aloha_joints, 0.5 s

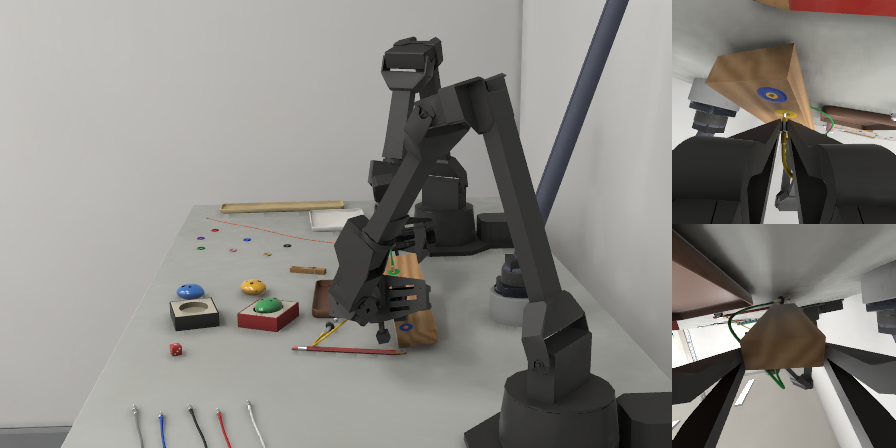R joints 52 16 149 138 68 -162, 190 -98 75, -1 98 -18, -99 1 14, 60. L joints 42 19 129 90 62 -134, 207 93 55, -41 -82 -40, 91 -37 -18, 6. Camera 333 1450 527, -2 -97 -24, -100 3 -2
[0.739, 0.334, 2.256, 1.574, 1.079, -2.339, 0.09, 0.909, 0.275, 2.602, 2.416, 1.190, -2.825, 0.91]

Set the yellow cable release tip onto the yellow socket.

[0.738, 0.326, 2.256, 1.578, 1.079, -2.344, 0.02, 0.909, 0.275, 2.602, 2.416, 1.190, -2.825, 0.84]
